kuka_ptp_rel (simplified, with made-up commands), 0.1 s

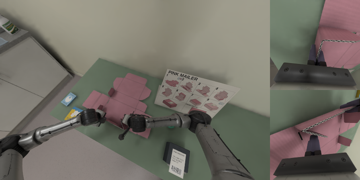R joints 47 22 -90 120 29 -66 123, 333 69 59, 23 51 -83, 35 76 56, 0. L joints 33 57 -68 129 44 -78 -47, 350 230 47, 16 -9 -98, 90 -41 18, 2. Torso joints 362. Base. Head 0 62. Camera 225 0 713, 47 0 -88, 0 -100 0

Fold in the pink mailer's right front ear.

R: PTP_REL {A1 -0.25, A2 -2.11, A3 -0.18, A4 -0.94, A5 0.00, A6 -1.85, A7 0.52}
L: GRIP(0.5)
